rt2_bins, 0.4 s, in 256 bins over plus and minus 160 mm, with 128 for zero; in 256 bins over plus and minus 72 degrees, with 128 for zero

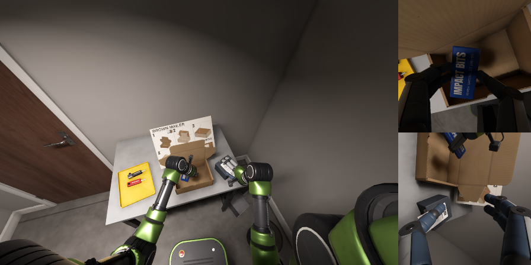R 459 -183 245, 70 44 -56, 47 30 83, 72, tips 0 -45 146, 12 44 146, -12 44 146. L 509 28 125, 37 12 -92, -28 -93 -23, 43, tips 0 29 144, 12 -30 146, -12 -30 146. Base. Camera 111 -8 941, 66 -6 -75, -10 -100 0

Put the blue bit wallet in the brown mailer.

0 128 128 128 128 128 128 109 128 128 128 128 128 128 128 128 128 138 96 122 116 139 163 199 128 128 128 128 128 128 128 128 128 128 128 128
